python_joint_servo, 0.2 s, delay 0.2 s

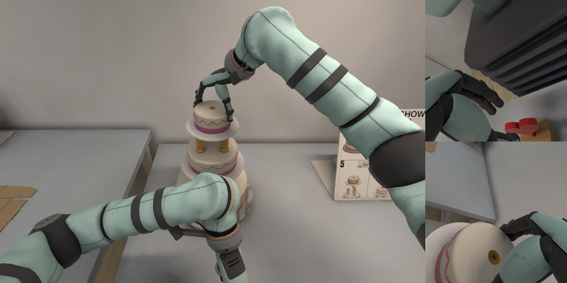R joints 98 34 -42 70 108 -96 32, 628 1 328, -2 4 -100, 62 79 2, 81, tips 13 -12 102, 18 91 104, 3 83 105. L joints 71 24 -56 107 133 -110 -27, 324 -33 104, 0 0 -100, 89 45 0, 36, tips 13 -15 105, 17 -63 106, 3 -63 105. Torso joints 162. Base. Head 0 25. Camera 212 0 566, 78 0 -63, 0 -100 0
right.servo_j([1.716, 0.585, -0.730, 1.222, 1.879, -1.676, 0.553])
right.gripper.move(0.081)
right.move_thumb(0.013, -0.012, 0.102)
right.move_index(0.018, 0.091, 0.104)
right.move_middle(0.003, 0.083, 0.105)
left.servo_j([1.239, 0.426, -0.984, 1.861, 2.319, -1.915, -0.465])
left.gripper.move(0.036)
left.move_thumb(0.013, -0.015, 0.105)
left.move_index(0.017, -0.063, 0.106)
left.move_middle(0.003, -0.063, 0.105)
torso.move(0.162)
base.move(0.000, 0.000, 0.000)
head.move(0.002, 0.437)

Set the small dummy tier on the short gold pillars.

right.servo_j([1.698, 0.587, -0.738, 1.241, 1.860, -1.664, 0.561])
right.gripper.move(0.071)
right.move_thumb(0.013, 0.003, 0.105)
right.move_index(0.017, 0.077, 0.108)
right.move_middle(0.003, 0.076, 0.105)
left.move_thumb(0.012, -0.014, 0.104)
left.move_index(0.017, -0.064, 0.106)
left.move_middle(0.003, -0.064, 0.105)
